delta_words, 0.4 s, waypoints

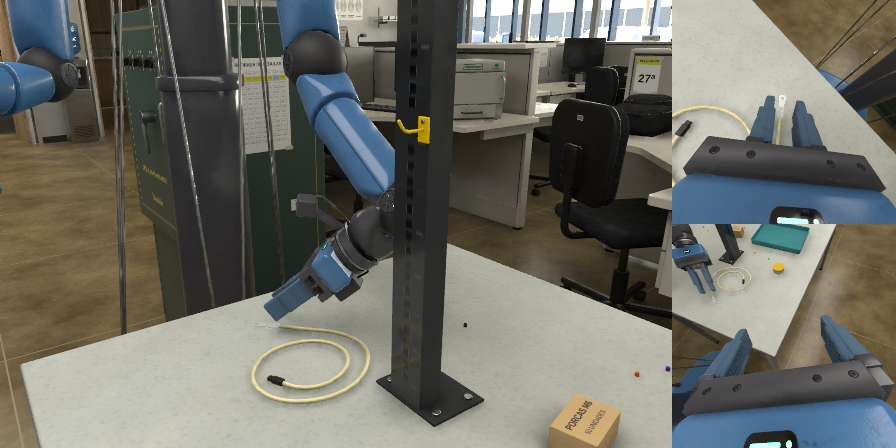R -450 162 613, 69 58 -44, -44 -16 -89, 94. L -84 350 706, -75 64 15, 20 0 98, 26. Base. Camera 391, -1 32 95, 100 2 0

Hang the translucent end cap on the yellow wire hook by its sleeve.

R right 0 L left 8 down 20 away 1 ccw 2 close 5 B500500500
